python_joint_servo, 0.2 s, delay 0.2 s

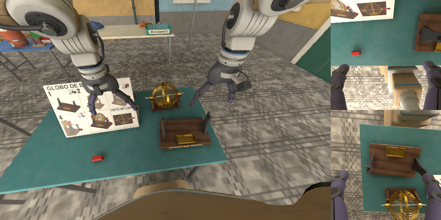R joints 138 28 -114 112 -74 38 81, 347 -217 321, 0 0 -100, 0 100 0, 126, tips 0 -74 146, 0 74 147. L joints 132 9 -117 95 -67 38 -96, 389 131 292, 0 0 -100, 0 -100 0, 126, tips 0 75 146, 0 -74 147. Torso joints 514. Base. Camera 99 -12 600, 64 -10 -76, -16 -99 0
right.servo_j([2.413, 0.482, -1.981, 1.962, -1.299, 0.663, 1.421])
right.gripper.move(0.126)
right.move_thumb(0.000, -0.074, 0.146)
right.move_index(0.000, 0.074, 0.147)
left.servo_j([2.299, 0.154, -2.036, 1.656, -1.174, 0.669, -1.671])
left.gripper.move(0.126)
left.move_thumb(0.000, 0.075, 0.146)
left.move_index(0.000, -0.074, 0.147)
torso.move(0.514)
base.move(0.000, 0.000, 0.000)

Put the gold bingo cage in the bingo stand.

right.servo_j([2.418, 0.488, -1.976, 1.975, -1.299, 0.663, 1.430])
left.servo_j([2.303, 0.160, -2.028, 1.671, -1.175, 0.665, -1.660])
base.move(0.047, 0.032, -0.119)
